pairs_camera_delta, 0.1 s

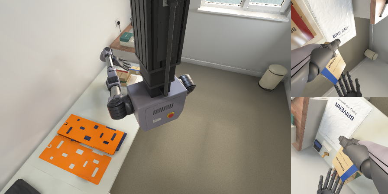R 1 -304 1433, -90 -36 22, 8 38 92, 29, tips 55 104 74, 30 143 97, 5 153 100, -20 146 97, -44 122 85. L -140 -329 1461, 99 -4 -15, -16 -38 -91, 28, tips 56 -104 75, 30 -140 101, 5 -153 102, -20 -144 98, -44 -120 88. Base. Camera 1259, -4 -64 -76

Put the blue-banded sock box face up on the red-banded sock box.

R: position x=-3 y=-2 z=-1 rotation rx=+0.5 ry=-1.3 rz=+1.0 grip=-1 index index_x=+0 index_y=+0 index_z=+0 middle middle_x=+0 middle_y=-3 middle_z=+5 ring ring_x=+0 ring_y=-4 ring_z=+4 little little_x=+0 little_y=+1 little_z=+0 | L: position x=+4 y=+0 z=-1 rotation rx=-0.4 ry=+1.3 rz=-0.8 grip=-1 thumb thumb_x=-1 thumb_y=+0 thumb_z=+0 index index_x=+0 index_y=-2 index_z=-3 middle middle_x=+0 middle_y=+3 middle_z=+4 ring ring_x=+1 ring_y=+6 ring_z=+7 little little_x=+0 little_y=-2 little_z=-3 | base forward=+4 left=+9 turn_left=-0.2
